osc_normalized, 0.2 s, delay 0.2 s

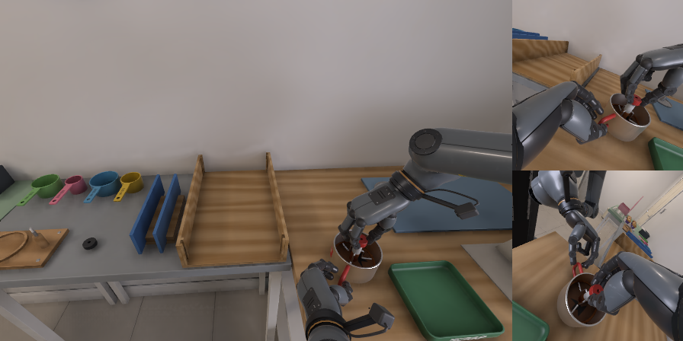R 490 -188 91, 2 0 -100, -23 97 0, 16, tips 17 29 123, 25 60 125, 6 63 124, -14 43 56. L 420 -133 47, 54 -61 -57, -75 -67 0, 18, tips 17 -29 123, 25 -64 125, 6 -64 124, -13 -40 66. Base. Camera 138 8 519, 81 8 -59, 10 -99 0

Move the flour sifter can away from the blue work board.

[0.002, 0.003, 0.004, 0.005, -0.003, 0.178, 0.97, 0.000, 0.000, 0.000, 0.000, 0.000, 0.000, 0.000, 0.000, 0.000, 0.000, 0.000, 0.000, 0.000, 0.000, 0.000, 0.000, 0.000, 0.000, 0.63, 0.000, 0.000, 0.000, 0.000, 0.000, 0.000, 0.000, 0.000, 0.000, 0.000, 0.000, 0.000, 0.000, 0.000, 0.000]
